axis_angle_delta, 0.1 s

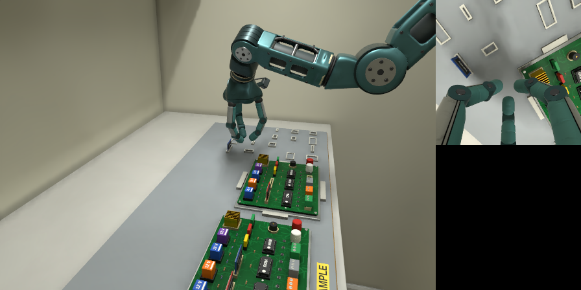R 544 136 85, -8 -3 -100, -82 58 5, 19, tips 0 -18 153, 15 9 152, -16 9 153. Base. Camera 77 787 388, 60 -70 -38, -76 -65 0

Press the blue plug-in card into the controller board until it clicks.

position: 4.6 -1.5 0.0; rotation: 0.11 -0.99 0.00 1.0; gripper: 1.9; thumb: 0.0 -0.1 0.0; index: 0.0 0.0 0.0; middle: 0.0 -0.1 0.0
base: 0.0 0.0 0.0
